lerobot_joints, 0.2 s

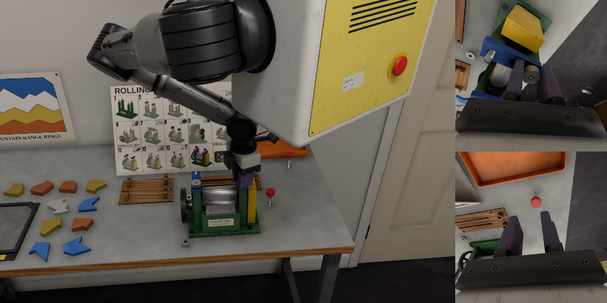R joints 62 59 -106 114 58 -61 -83, 369 -300 188, 0 0 -100, -52 -86 0, 30. L joints 74 3 -136 122 47 -63 -145, 207 19 179, -1 -1 -100, -98 19 0, 23. Torso joints 704. Base. Camera -422 521 830, 66 -48 -57, -59 -81 -1
{"right_j1.pos": 62.5, "right_j2.pos": 59.0, "right_j3.pos": -106.4, "right_j4.pos": 113.7, "right_j5.pos": 57.5, "right_j6.pos": -61.4, "right_j7.pos": -83.5, "right_grip.pos": 31, "left_j1.pos": 74.0, "left_j2.pos": 3.1, "left_j3.pos": -135.8, "left_j4.pos": 121.8, "left_j5.pos": 47.5, "left_j6.pos": -62.8, "left_j7.pos": -145.1, "left_grip.pos": 25, "t1.pos": 703.6, "forward.pos": 0.0, "left.pos": 0.0, "turn_left.pos": 0.0}

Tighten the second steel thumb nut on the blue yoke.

{"right_j1.pos": 62.5, "right_j2.pos": 59.1, "right_j3.pos": -106.4, "right_j4.pos": 113.8, "right_j5.pos": 57.6, "right_j6.pos": -61.4, "right_j7.pos": -83.4, "right_grip.pos": 31, "left_j1.pos": 77.6, "left_j2.pos": -1.0, "left_j3.pos": -139.7, "left_j4.pos": 122.1, "left_j5.pos": 47.4, "left_j6.pos": -58.7, "left_j7.pos": -159.0, "left_grip.pos": 0, "t1.pos": 702.9, "forward.pos": 0.0, "left.pos": -0.2, "turn_left.pos": 0.0}
